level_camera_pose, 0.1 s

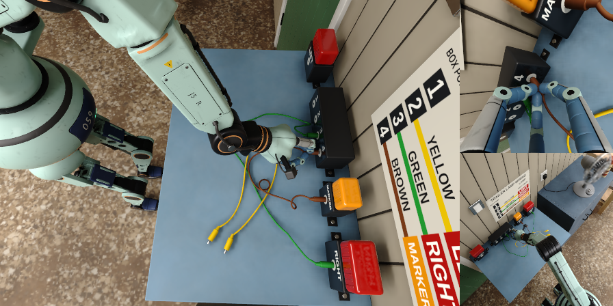R 199 579 251, 82 56 7, -57 82 12, 4, tips 0 -7 144, 9 8 145, -9 7 146. Base. Camera 628, 0 92 39, 100 0 0
R550645313582556507443582512004t500500500i500500500m500500500 B500500500

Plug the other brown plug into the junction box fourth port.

R552645313583555507444582512000i495495498m506495497
